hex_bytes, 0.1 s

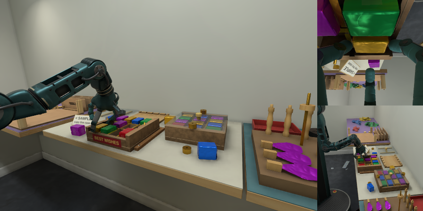R -265 191 593, -46 85 25, -79 -26 -56, 64, tips 0 -42 152, 38 22 152, -30 18 151. Base. Camera 261, -1 21 98, 100 4 0

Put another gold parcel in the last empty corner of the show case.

7F78067F180080080089E8008008008008008007F080A7FC800800800
